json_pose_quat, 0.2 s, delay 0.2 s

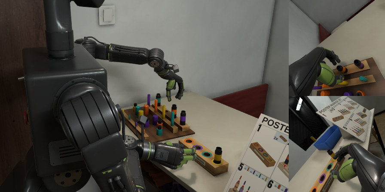R 431 67 849, 88 39 -28, 41 -91 1, 32, tips 15 23 124, 23 70 126, 6 71 125, -10 40 66, -21 39 60. L 549 408 904, 0 0 -100, -95 -30 0, 37, tips 15 -21 125, 24 -72 125, 7 -72 125, -10 -40 66, -21 -39 60. Base. Camera -63 -747 1405, 35 87 -36, 93 -37 2
{"right": {"position": [0.431, 0.067, 0.849], "rotation": [0.123, -0.781, -0.170, -0.588], "gripper": 0.032, "thumb": [0.015, 0.023, 0.124], "index": [0.023, 0.070, 0.126], "middle": [0.006, 0.071, 0.125], "ring": [-0.010, 0.040, 0.066], "little": [-0.021, 0.039, 0.060]}, "left": {"position": [0.549, 0.408, 0.904], "rotation": [0.000, 0.806, -0.592, 0.002], "gripper": 0.037, "thumb": [0.015, -0.021, 0.125], "index": [0.024, -0.072, 0.125], "middle": [0.007, -0.072, 0.125], "ring": [-0.010, -0.040, 0.066], "little": [-0.021, -0.039, 0.060]}, "base": [0.000, 0.000, 0.000]}

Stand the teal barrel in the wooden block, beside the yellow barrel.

{"right": {"position": [0.431, 0.067, 0.850], "middle": [0.006, 0.071, 0.126]}, "left": {"position": [0.553, 0.506, 0.900], "rotation": [0.000, 0.834, -0.552, 0.003], "little": [-0.021, -0.039, 0.059]}}
